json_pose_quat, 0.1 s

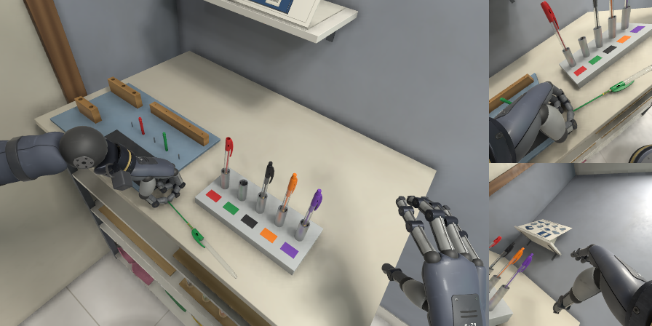R 542 -253 180, 67 61 -42, 31 28 91, 96, tips 15 -12 123, 21 106 124, 4 106 125, -13 107 122, -28 104 102. L 443 158 0, -3 -22 -97, -98 20 -1, 0, tips 17 -39 106, 19 -51 108, 6 -44 67, -10 -41 60, -22 -40 54. Base. Camera 214 -182 553, 58 38 -72, 61 -79 8
{"right": {"position": [0.542, -0.253, 0.180], "rotation": [0.218, 0.343, 0.771, 0.490], "gripper": 0.096, "thumb": [0.015, -0.012, 0.123], "index": [0.021, 0.106, 0.124], "middle": [0.004, 0.106, 0.125], "ring": [-0.013, 0.107, 0.122], "little": [-0.028, 0.104, 0.102]}, "left": {"position": [0.443, 0.158, 0.000], "rotation": [0.083, 0.627, -0.771, 0.076], "gripper": 0.000, "thumb": [0.017, -0.039, 0.106], "index": [0.019, -0.051, 0.108], "middle": [0.006, -0.044, 0.067], "ring": [-0.010, -0.041, 0.060], "little": [-0.022, -0.040, 0.054]}, "base": [0.000, 0.000, 0.000]}

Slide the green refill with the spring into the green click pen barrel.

{"right": {"position": [0.541, -0.253, 0.181]}, "left": {"position": [0.442, 0.151, 0.000], "thumb": [0.018, -0.041, 0.105], "index": [0.020, -0.048, 0.106], "middle": [0.006, -0.044, 0.068], "ring": [-0.010, -0.041, 0.059], "little": [-0.021, -0.040, 0.055]}}
